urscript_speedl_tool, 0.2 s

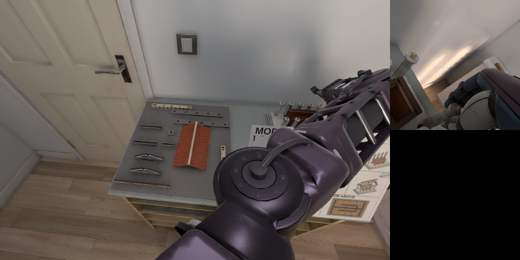R 548 506 467, 8 100 -3, 96 -7 27, 9, tips 13 28 105, 20 49 105, 5 49 105, -8 34 53, -18 33 48. Base. Head -56 50. Camera 614, 0 77 64, 100 0 0

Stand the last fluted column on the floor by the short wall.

speedl(in_tool([0.003, -0.010, 0.001, 0.00, 0.00, 0.00]), a=5)
rq_move(255)
set_thumb([0.000, 0.000, 0.000])
set_index([0.000, 0.000, 0.000])
set_middle([0.000, 0.000, 0.000])
set_ring([0.000, 0.000, 0.000])
set_little([0.000, 0.000, 0.000])
set_base([0.000, 0.000, 0.00])
set_head([0.00, 0.00])
